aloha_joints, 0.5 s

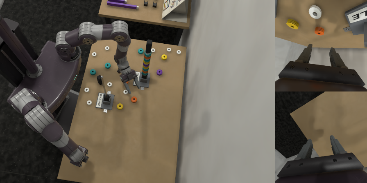R joints 21 26 22 109 0 23 -21, 387 -313 163, 0 0 -100, 0 100 0, 60. L joints 25 57 15 116 -57 -56 -5, 469 209 94, 64 -47 -61, 57 82 -4, 60. Torso joints 679. Base. Camera 682 -371 1568, -12 36 -93, 92 40 4
[0.440, 0.998, 0.257, 2.022, -0.989, -0.986, -0.093, 0.63, 0.364, 0.462, 0.382, 1.903, 0.000, 0.395, -0.364, 0.64, 0.679, 0.000, 0.000, 0.000]

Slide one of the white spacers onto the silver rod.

[0.516, 1.018, 0.292, 2.032, -1.131, -0.876, -0.241, 0.63, 0.364, 0.463, 0.382, 1.902, -0.001, 0.396, -0.363, 0.64, 0.679, 0.000, 0.000, 0.000]
